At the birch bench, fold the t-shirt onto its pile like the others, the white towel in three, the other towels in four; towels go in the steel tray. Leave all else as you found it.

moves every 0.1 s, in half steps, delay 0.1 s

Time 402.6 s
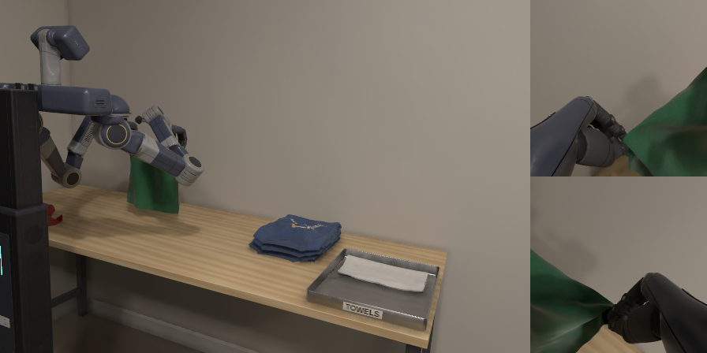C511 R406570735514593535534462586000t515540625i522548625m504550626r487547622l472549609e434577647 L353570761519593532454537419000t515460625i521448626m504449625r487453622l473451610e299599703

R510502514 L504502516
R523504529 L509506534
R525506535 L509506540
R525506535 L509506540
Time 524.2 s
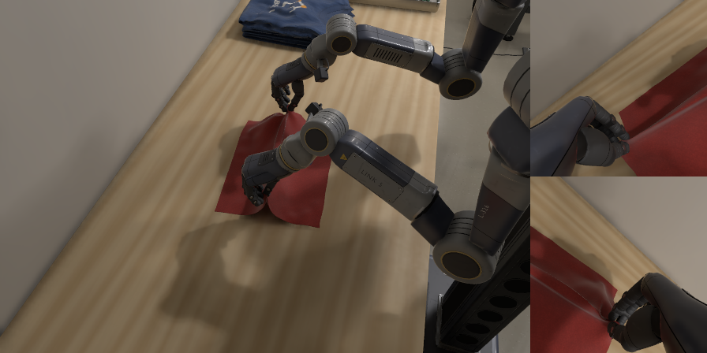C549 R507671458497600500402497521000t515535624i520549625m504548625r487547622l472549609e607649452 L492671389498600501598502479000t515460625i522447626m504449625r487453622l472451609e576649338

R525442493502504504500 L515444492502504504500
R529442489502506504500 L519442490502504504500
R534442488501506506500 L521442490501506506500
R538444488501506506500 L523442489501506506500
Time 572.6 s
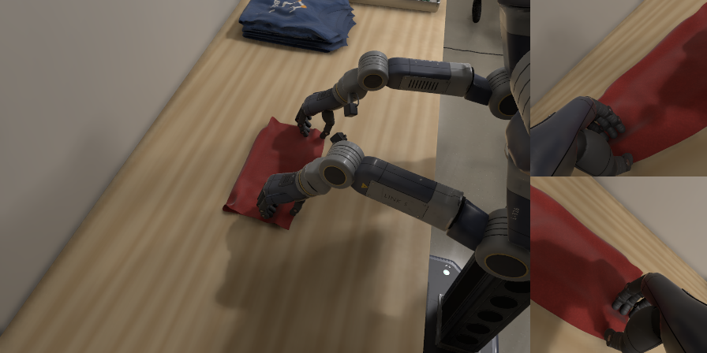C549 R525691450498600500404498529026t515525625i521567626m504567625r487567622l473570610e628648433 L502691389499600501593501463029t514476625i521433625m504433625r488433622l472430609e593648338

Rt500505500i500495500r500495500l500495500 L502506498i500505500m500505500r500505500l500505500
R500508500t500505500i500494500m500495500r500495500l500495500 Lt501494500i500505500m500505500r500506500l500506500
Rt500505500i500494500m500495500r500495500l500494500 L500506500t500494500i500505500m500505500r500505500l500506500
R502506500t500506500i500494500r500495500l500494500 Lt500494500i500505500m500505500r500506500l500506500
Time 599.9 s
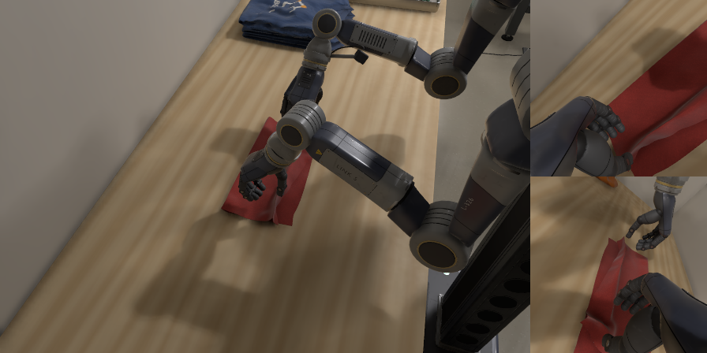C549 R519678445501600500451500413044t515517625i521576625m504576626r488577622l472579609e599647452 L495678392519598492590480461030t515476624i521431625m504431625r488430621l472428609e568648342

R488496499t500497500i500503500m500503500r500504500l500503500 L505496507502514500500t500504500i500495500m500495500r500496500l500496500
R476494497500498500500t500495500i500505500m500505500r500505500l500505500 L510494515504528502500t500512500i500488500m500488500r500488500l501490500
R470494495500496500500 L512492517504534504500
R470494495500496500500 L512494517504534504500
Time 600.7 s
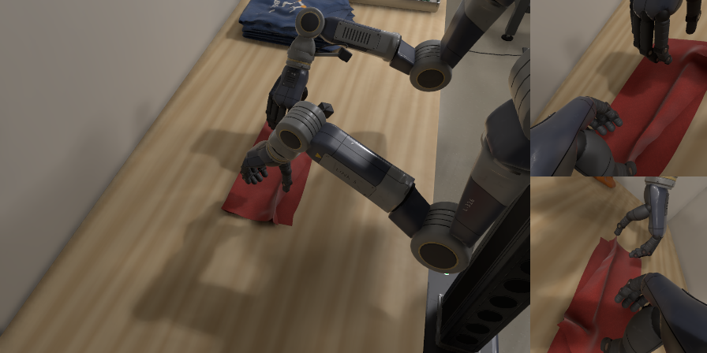C549 R508676444501600500455500411054t515513625i521581625m504581626r488581622l472584609e588644457 L498676399511599491568486428054t515488624i521419625m504419625r488418621l473416609e568648342

R470494497502496502500 L510492515506532505500
R470494497502496502500 L510492515506534505500e487496492
R472494495500496500500 L510494517506534503500
R473494493500496500500 L512496517504532502500
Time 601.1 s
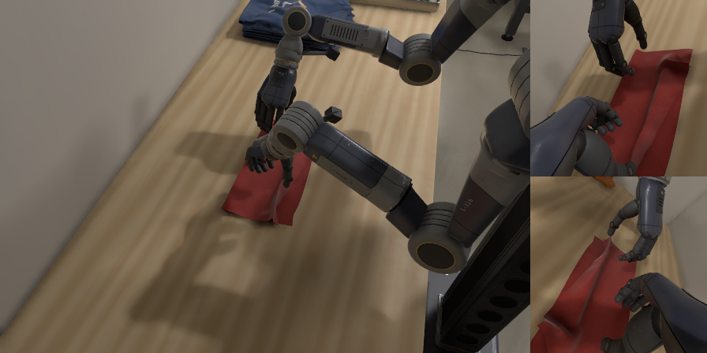C549 R502675443500600500457500410054t515513625i521581625m504581626r488581622l472584609e582640459 L500674403506600492548490413054t515488624i521419625m504419625r488418621l473416609e565648341

R473498489500494502500 L514498520504532502500
R474502483500494502500 L514502522506534503500
R476506477500494500500 L515506526506534501500
R477508473500492500500 L517508528504534500500
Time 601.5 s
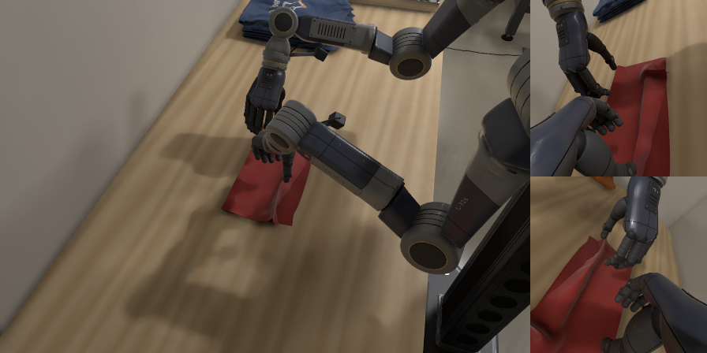C549 R495675440500600500461500408054t515513625i521581625m504581626r488581622l472584609e576637459 L502675407502600494524494403054t515488624i521419625m504419625r488418621l473416609e562647341

R477510471500492502500 L517510528504534500500
R477508471500492502500 L515510528504534500500
R477508471500492500500 L515510528504534500500
R477510471500492500500 L517510528504532500500
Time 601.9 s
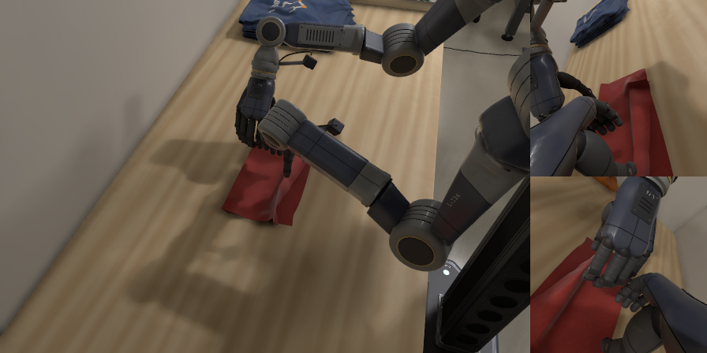C549 R490677434500600500467500406054t515513625i521581625m504581626r488581622l472584609e570634458 L505677414501600497498497400054t515488624i521419625m504419625r488418621l473416609e557646343

R479512473500494502500 L517512526504532498500
R483512476500494502500 L516512522504532498500
R490512481500496500500 L512512515504522500500
R495514487500498500500 L513516508
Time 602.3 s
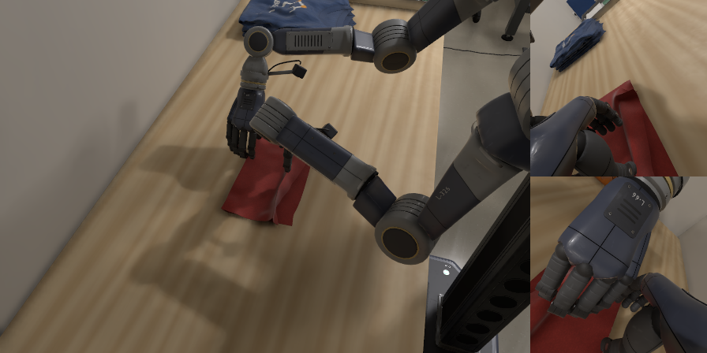C549 R485680428500600500472500404054t515513625i521581625m504581626r488581622l472584609e565630456 L508680419501600499475499403054t515488624i521419625m504419625r488418621l473416609e553644344

R501518494 L514518502
R502516498 L512518497500500500500
R504516500 L512516497
R502516500 L513516495
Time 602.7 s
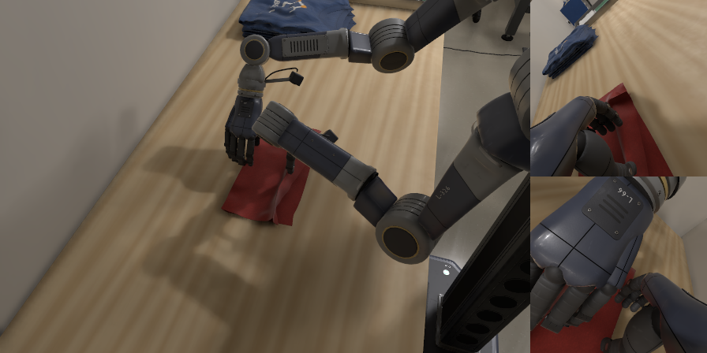C549 R485684427500600500472500404054t515513625i521581625m504581626r488581622l472584609e565630455 L510684420501600500473500404054t515488624i521419625m504419625r488418621l473416609e555645344

R502516498 L513516495
R502514498 L512514497
R502514500 L512514497
R504514500 L510514497
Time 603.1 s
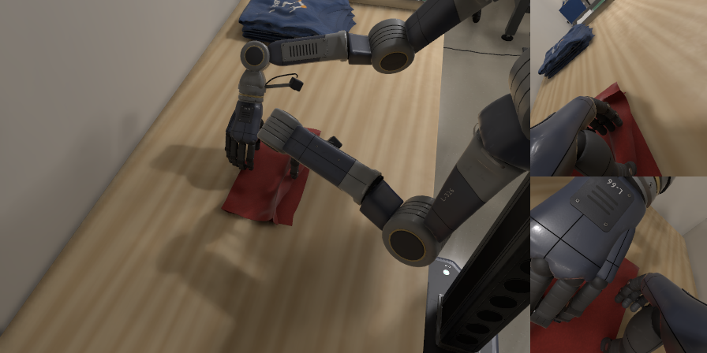C549 R485688427500600500472500404054t515513625i521581625m504581626r488581622l472584609e564630454 L513688419501600500473500404054t515488624i521419625m504419625r488418621l473416609e558646343

hold
L502502498
hold
hold
hold
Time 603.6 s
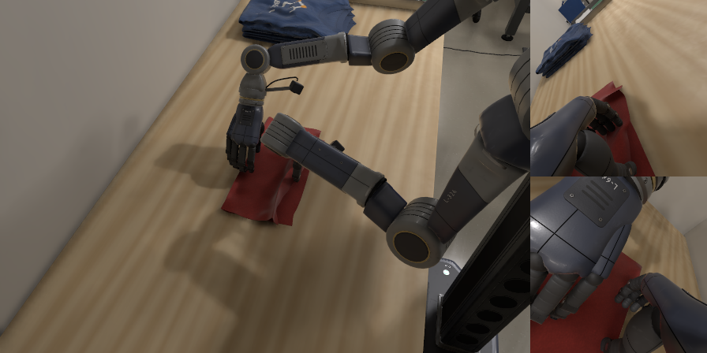C549 R485689427500600500472500404054t515513625i521581625m504581626r488581622l472584609e565630454 L514689419501600500473500404054t515488624i521419625m504419625r488418621l473416609e559646343

R502502498 L502502500
R502504498 L502504500
R502504500 L502506500
R502504500 L502506498
R502504500 L502506498
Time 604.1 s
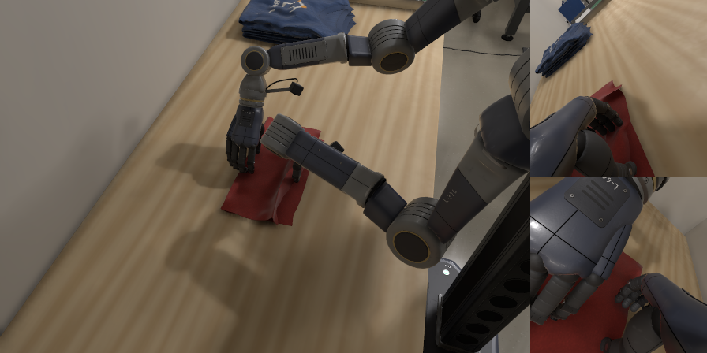C549 R485690427500600500472500404054t515513625i521581625m504581626r488581622l472584609e564630454 L514690419501600500473500404054t515488624i521419625m504419625r488418621l473416609e559646343

L502506498
hold
R502504500
Li500499501
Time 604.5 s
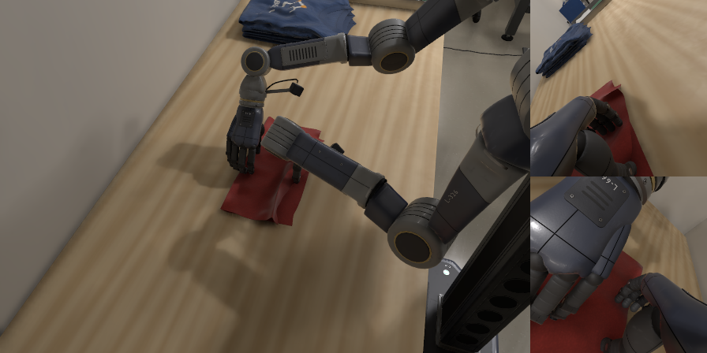C549 R485691427500600500472500404054t515512625i521581625m504581625r488581622l472584609e564630454 L514691419501600501473501404054t515488624i521419625m504419625r488418621l473416609e559646343

Rt500500499m500501500 Lm501499501
Li501499501
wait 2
Rt500506500i500495500m500495500r500495500l500496500 Lt500495500i500505500m500505500r500505500l500505500
R502504500
Rr500495500l500496500 Lt500495500m499505500l500505500
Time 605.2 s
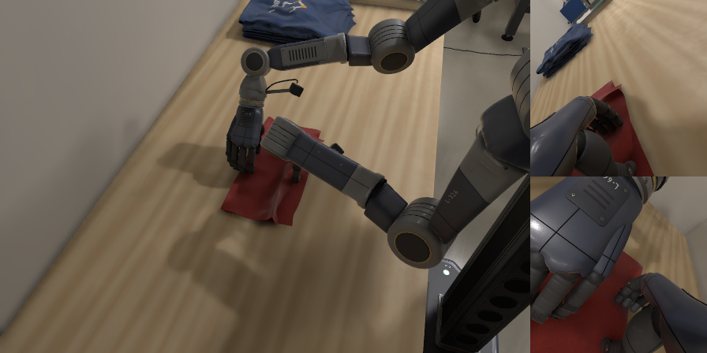C549 R485691427500600500472500404048t515515624i521579626m504578625r488578622l472581609e564630454 L513691419501600501473501404049t515485624i521420626m505422626r488422621l473420609e559646343

Rt500504500i500495500m500495500r500495500l500496500 Lt500496500i500505500m499505500r500504500l500505500
R504506500t500504500i500495500m500495500r500495500l500496500 Lt500496500i500506500m500505500r500504500l500505500
Ri500495500r500495500l500496500 Lt500496500m500506500r500504500l500505500
Rt500504500i500495500m500495500r500495500l500496500 Lt500496500i500506500m500506500r500504500l500505500
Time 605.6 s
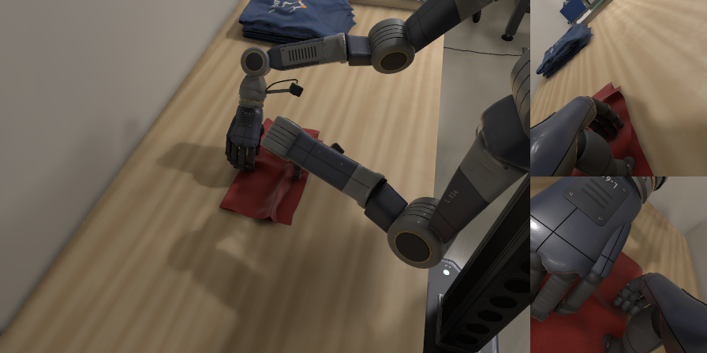C549 R485691427500600500472500404041t515517624i521574626m504573625r488572622l472576609e564630454 L514691419501600501473501404040t515481624i521424626m504427626r488426621l473425609e559646343

Rt500504500i500494500m500495500r500495500l500495500 Lt500496500i500506500m500506500r500504500l500505500
Rt500504500m500495500r500495500 Lt500496500i500507500m500506500r500504500l500505500
Rt500504500i500494500m500495500r500495500l500495500 Lt500496500i500507499m500506499r500504500l500505500
Rt500504500i500494500m500495500r500495500l500495500 Lt500496500i500507499m500506499r500504500l500505500
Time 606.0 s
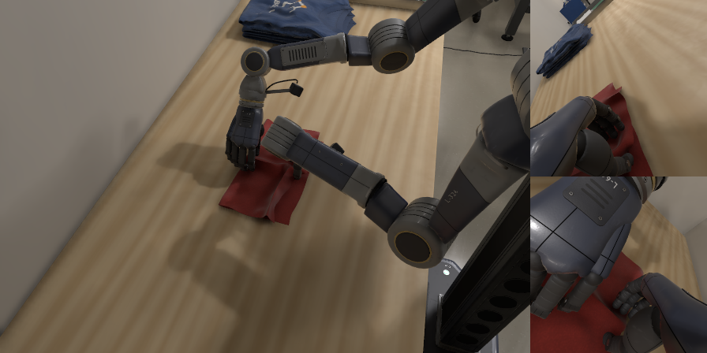C549 R485691427500600500472500404033t515520624i521569626m504568625r488566622l472571609e564630454 L514690419501600501473501404030t515476624i521429626m504434626r488431621l473431609e559646343

Rt500505500i500494500m500495500r500495500l500495500 Lt500496500i500507500m500506500r500504500l500505500
R504506500t500505500i500494500m500495500r500495500l500494500 L502504498t500496500i500505500r500504500l500505500
Rt500505500i500493500m500495500r500495500l500494500 Lt500495500i500505500m500505500r500504500l500505500
Rt500505500i500493500m500495500r500495500l500494500 Lt500495500i500506500m500506500r500504500l500505500
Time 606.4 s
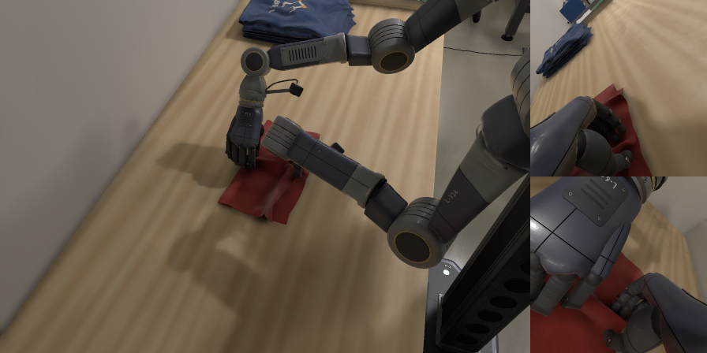C549 R485691427500600500472500404023t515524624i521563626m504562625r488560622l472563609e564630454 L514690419501600501473501404019t515472624i521435626m504440626r488436621l472438609e559646343

Rt500505500i500493499m500495500r500495500l500494500 L502506496t500495500i500506500r500504500l500505500
Rt500506500i500492499m500495500r500495500l500494500 Lt500495500i500506500m500505500r500504500l500505500
Rt500506500i500493499m500495500r500495500l501494500 Lt500495500i500507500m500506500r500504500l500505500
Rt500507500i500494500m500495500r500495500l501494500 Lt500495500i500507500m500506500r500504500l500505500
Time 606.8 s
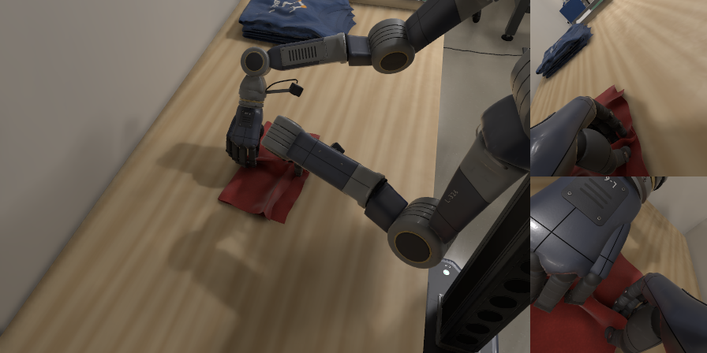C549 R485691427500600500472500404012t515528625i521556626m504556626r488554622l472556610e564630454 L514690419500600501473501404007t515466625i521441626m504446626r488441621l472444609e559646343

R504506500t500507500i500494500m500494500r500495500l500494500 Lt500495500i500507500m500506500r500504500l500505500
Rt500502499i500493499m500494499r500495500l500495500 Lt500494500i500503499m500505499r500504500l500505500
R504506500i500493498m500494499 Lt500493499r500504500
Rt500508498i500496498m500499499 Lt500495499i500505499r500506500
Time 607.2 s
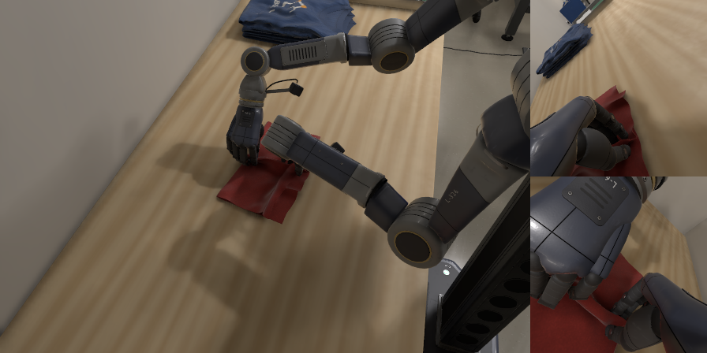C549 R485691427500600500472500404006t516529625i521551626m504550626r488548622l472550610e564630454 L514690419501600501473501404003t515465626i521443627m504450627r488446621l472450609e559646343

Rt500513497i500495498m500499499 L500506496t500491497i500509498m501504498r500507500l501501500
Rt501518496i499494497m500498498 Lt501487496i499512497m501505498
Ri499493498 Lt501484495i499512496m501506497
hold
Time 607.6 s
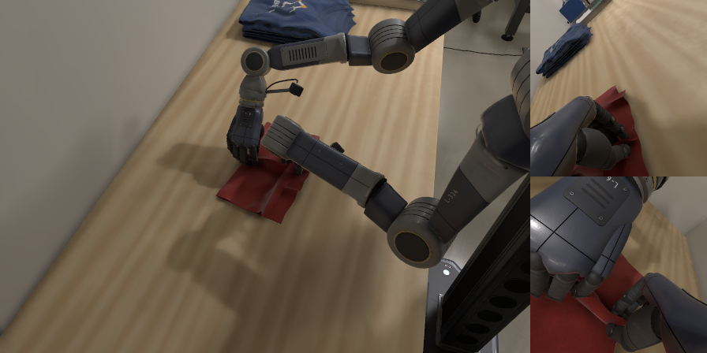C549 R485691427500600500472500404003t516533625i521551626m504551625r488547622l472549610e564630454 L514690419500600500473501404000t515464625i521448626m504450627r488452621l473451609e559646343

L502506498
Rt500514496
L502508498
R502506500
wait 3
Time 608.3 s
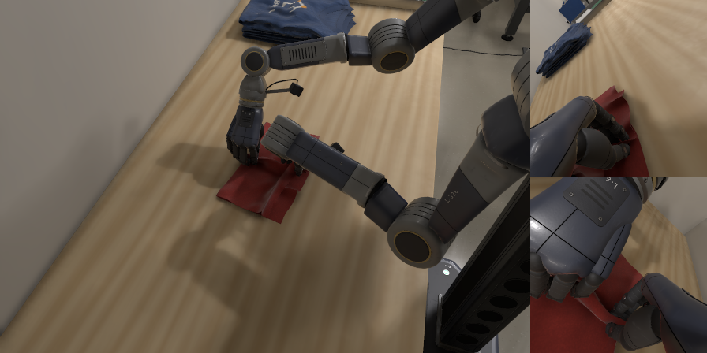C549 R485691427500600500472500404003t516533625i521550626m504551625r488547622l472549610e564630454 L513690419500600500473500404000t515464625i521448626m504450626r488453621l473451609e559646343

hold
hold
L502506498
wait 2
R504504500
L502508498
hold
R502506500
L502506496
hold
L502508498
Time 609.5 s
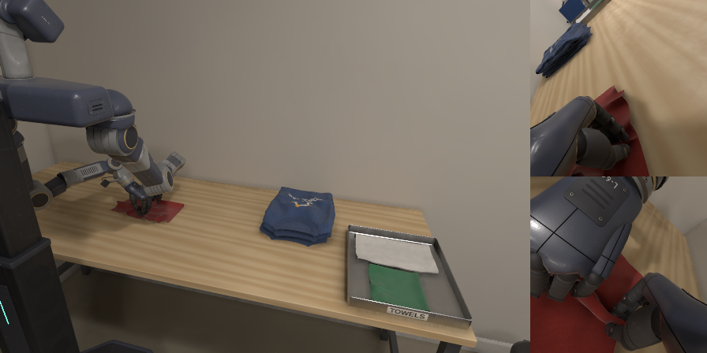C523 R376679582500600500402500521003t516533625i521550626m504551625r488547622l472549610e408618504 L370679552500600500402500521000t515464625i521448626m504450626r488453621l473451609e297635502

hold
hold
L498506498
R500504498
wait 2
R501496496 L497498495
R499488496 L497490495
R498480498500498500500 L498482498
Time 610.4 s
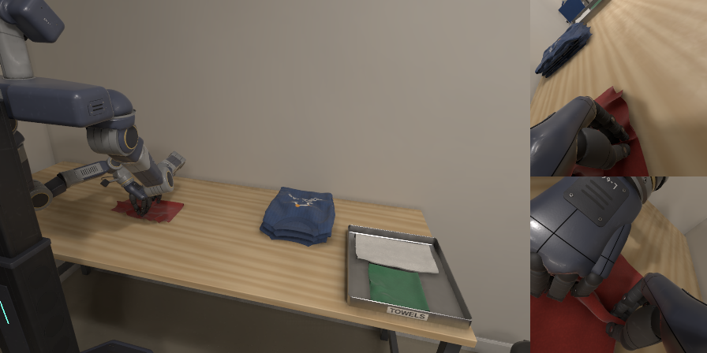C523 R376678582500600500402500521001t516534625i521550626m504551625r488547622l472549610e408619504 L370678552500600499402500521000t515463625i521448626m504450627r488453621l473451609e297635502

R498474498i500493497 L498474498502502500500
R498468498 L501468496
R498464498 L501466496500500500500
R498462498 L501464496
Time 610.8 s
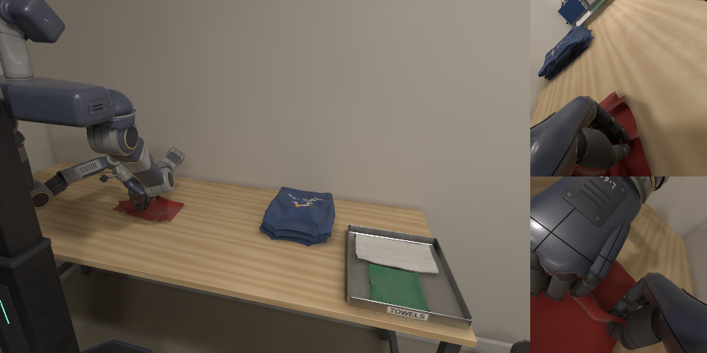C523 R376672582500600500402500520001t516535625i521551626m504551625r488547622l472549610e409619504 L370672552500600500402500521000t515463625i521448626m504450627r488453621l473451609e297634503

R498464500 L503464496
R500478498 L503478496
R500492498 L500492498
hold
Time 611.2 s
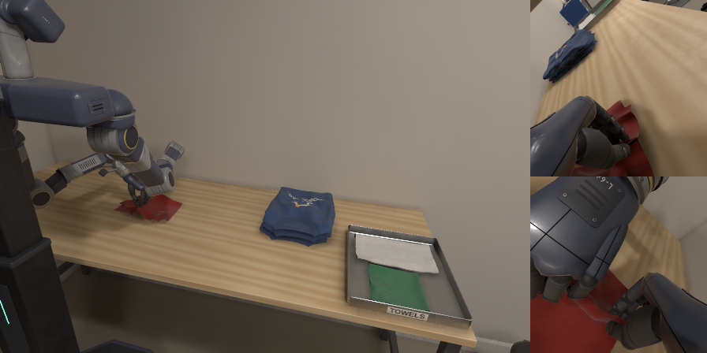C523 R376667582500600500402500520001t516535625i521551626m504551625r488547622l472549610e409619504 L370667552500600500402500521000t515463625i521448626m504450627r488453621l473451609e297634504

hold
hold
R498474498 L500474498
R498448500 L500448498
R500438500 L500438498
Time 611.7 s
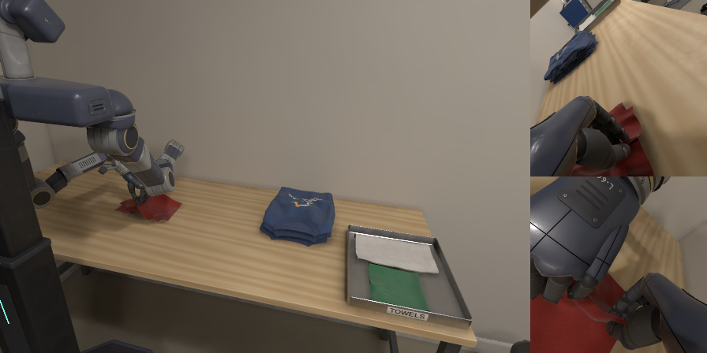C523 R375661582500600500402500520001t516535625i521551626m504551625r488547622l472549610e409618505 L370661552500600500402500521000t515463625i521448626m504450627r488453621l473451609e298633506

R498440498 L500440498
R498440498 L502440498
R498440498 L502440498
R498438498 L500440498
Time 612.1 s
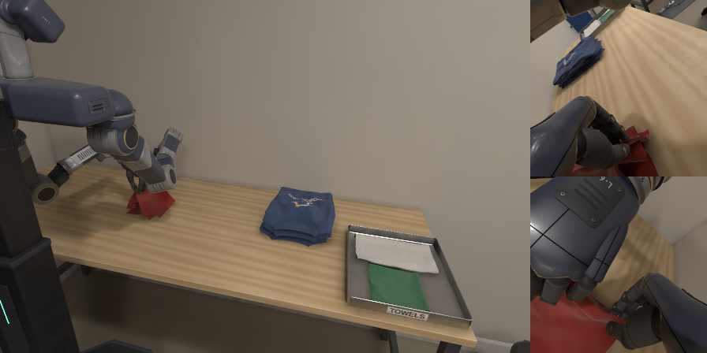C523 R375648582500600500402500521001t516535625i521551626m504551625r488547622l472549610e410616507 L370648552500600500402500521000t515463625i521448626m504450627r488453621l473451609e299631511

R498440498 L500438498
R498440498 L501438496
R498440498 L499440496
R498438498 L498440498
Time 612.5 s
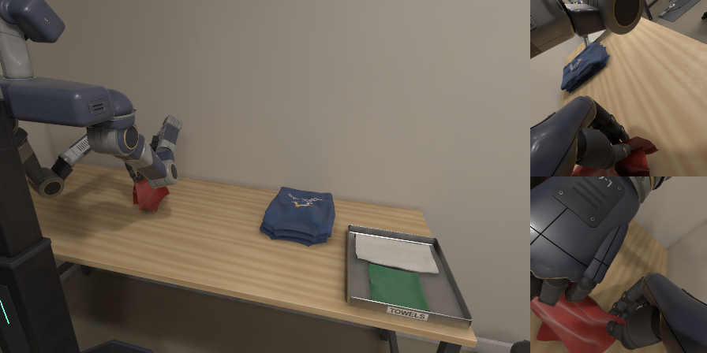C523 R375635582500600500402500521001t516535625i521551626m504551625r488547622l472549610e411612510 L371635552500600500402500521000t515463625i521448626m504450627r488453621l473451609e301628518

R500442498 L498444498
R500464498 L500466498
L501488496
hold
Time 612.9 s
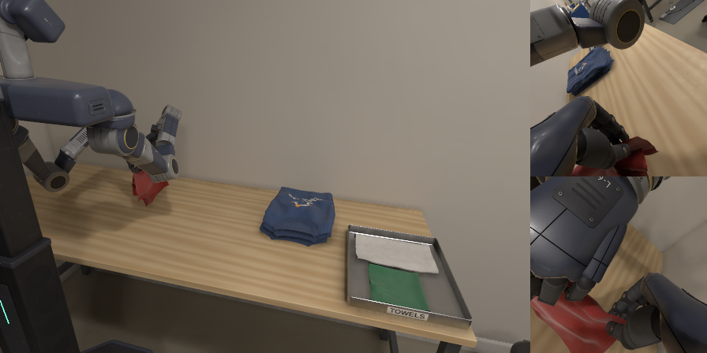C523 R375627582500600500402500521001t516535625i521551626m504551625r488547622l472549610e411609512 L371627551500600500402500521000t515463625i521448626m504450627r488453621l473451609e302625522

hold
hold
hold
hold
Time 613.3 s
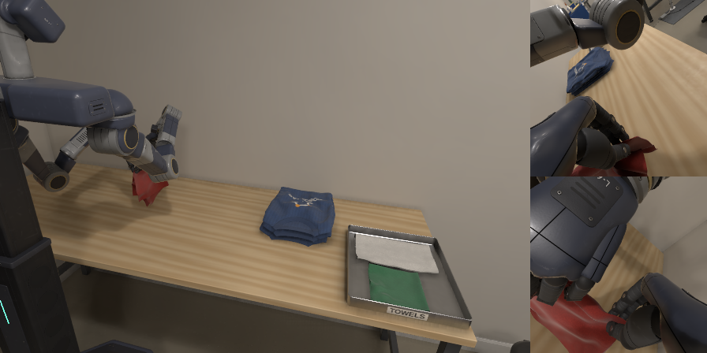C523 R375627582500600500402500520001t516535625i521551626m504551625r488547622l472549610e411609512 L370627551500600500402500521000t515463625i521448626m504450627r488453621l473451609e302625522

hold
hold
hold
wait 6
R482498487502502500500 L482498489
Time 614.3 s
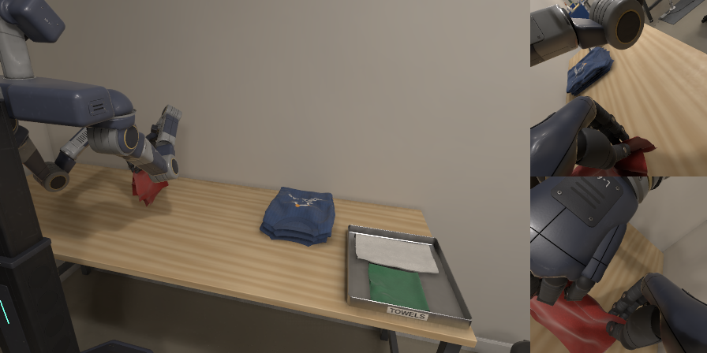C523 R375628582500600500402500520001t516535625i521551626m504551625r488547622l472549610e411609512 L370627551500600500402500521000t515463625i521448626m504450627r488453621l473451609e302625522

R463496477502504500500 L461498479
R456496474 L454498473
R456496474500502500500 L454498473500502500500
R458498476 L456498476500504500500
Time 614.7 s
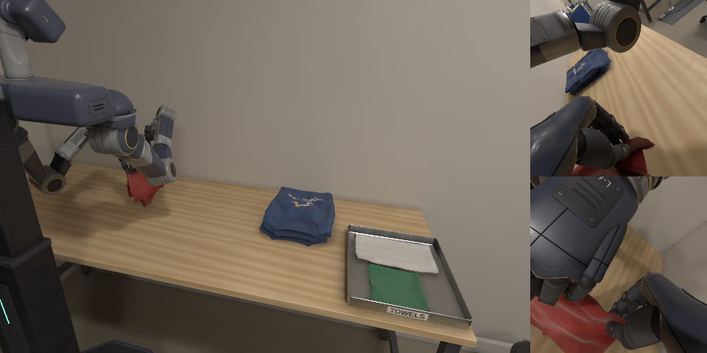C523 R368627578500600501403500522001t516535625i521551626m504551625r488547622l472549610e408613510 L363627547500600500402500521000t515463625i521448626m504450627r488453621l473451609e299629517

R460500476500502500500 L458498476e473510483
R458498476500504500500 L458498474500502500500e466508486
R462498477 L460498476e468506486
R477498484 L475500483e481502493
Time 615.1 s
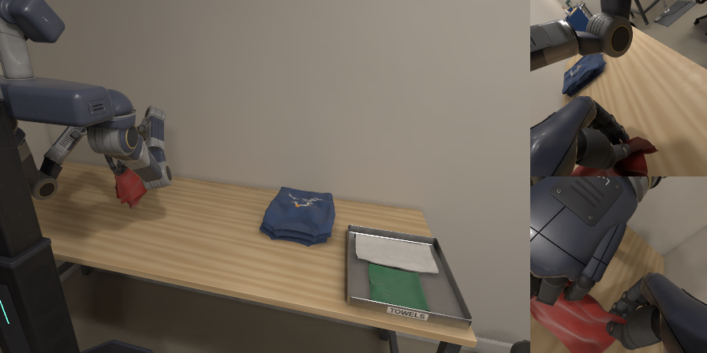C523 R359627573500600501403500524001t516535625i521551626m504551625r488547622l472549610e405616508 L353627542501600500403501523000t515463625i521448626m504450627r488453621l473451609e292631512

L491500492e494500499
hold
R502498498
hold
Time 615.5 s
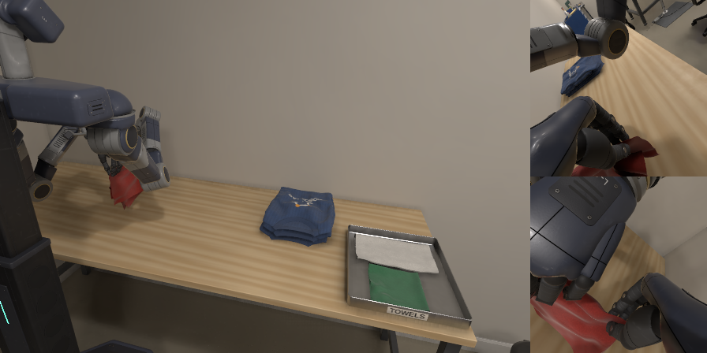C523 R357627572500600500403500524001t516535625i521551626m504551625r488547622l472549610e404616508 L351627541500600500403500523000t515463625i521448626m504450627r488453621l473451609e291631512

hold
hold
R499498496 L499498496
hold
